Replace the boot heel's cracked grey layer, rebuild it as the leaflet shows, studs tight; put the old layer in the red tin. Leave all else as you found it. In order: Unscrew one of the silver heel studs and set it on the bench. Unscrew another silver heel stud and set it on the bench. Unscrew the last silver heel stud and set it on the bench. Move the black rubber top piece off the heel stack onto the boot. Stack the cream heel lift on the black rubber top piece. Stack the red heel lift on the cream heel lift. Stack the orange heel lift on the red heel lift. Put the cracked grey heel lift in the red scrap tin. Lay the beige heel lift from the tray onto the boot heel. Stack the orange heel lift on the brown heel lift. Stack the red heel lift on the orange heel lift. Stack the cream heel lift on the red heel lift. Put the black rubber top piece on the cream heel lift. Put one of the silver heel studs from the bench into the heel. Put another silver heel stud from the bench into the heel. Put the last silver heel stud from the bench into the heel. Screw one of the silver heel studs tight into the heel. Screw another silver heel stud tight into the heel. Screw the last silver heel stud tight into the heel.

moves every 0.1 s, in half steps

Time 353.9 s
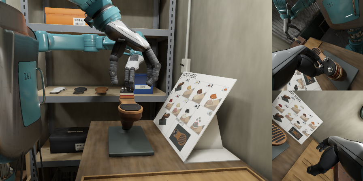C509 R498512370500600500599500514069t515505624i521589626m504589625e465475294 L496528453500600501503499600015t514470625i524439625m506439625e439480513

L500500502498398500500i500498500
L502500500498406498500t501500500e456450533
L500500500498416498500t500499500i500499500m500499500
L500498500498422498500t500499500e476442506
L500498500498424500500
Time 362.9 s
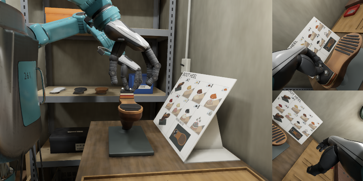C509 R498512370500600500599500514069t515505624i521589626m504589625e465475294 L496529454500600501403500524008t516466624i524441627m506444625e431454514

L500502498498576500500
L500502496498572500500t499488497i498511496m500502499e498550526
L500502496500572500500e508582528
L500502498500574500500e511600521
L500502498500580500500e522596505
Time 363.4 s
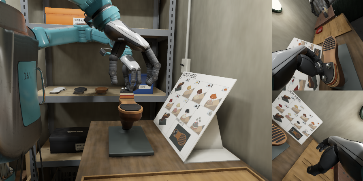C509 R498512370500600500599500514069t515505624i521589626m504589625e465475294 L496529454500600501439499580008t515467625i524442626m506444625e430469521

L500502500500592502500
L500502498500606502500
L500502498498614502500
L498502498498616502500
L494504498500616502500t501487496i499512496m500502499e568508403
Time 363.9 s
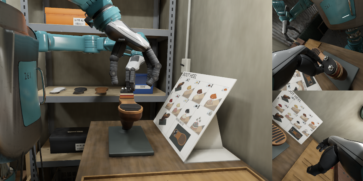C509 R498512370500600500599500514069t515505624i521589626m504589625e465475294 L497529453501600499528500596010t514466625i523437627m506446624e444482508

L490502503502606502500
L489498509504554502500t503493498i500509497m500498500
L489496517504494502500t502504500i501502498m501493501e493488512
L491494521504442502500t502511502i501497499m501490502
L491496519504410504500t502511502i501497499
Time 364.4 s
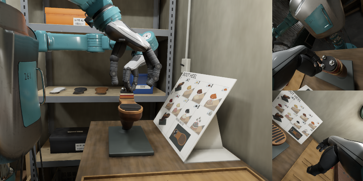C509 R498512370500600500599500514069t515505624i521589626m504589625e465475294 L496528452501600499552500585008t511463623i523440625m506440624e448481501

L496502506502396502500t505511502e436490588
L500500500500394500500
L500498500500396500500t501501500
L500498500498398500500e445460548
L500498500498406498500t499498500e458442529
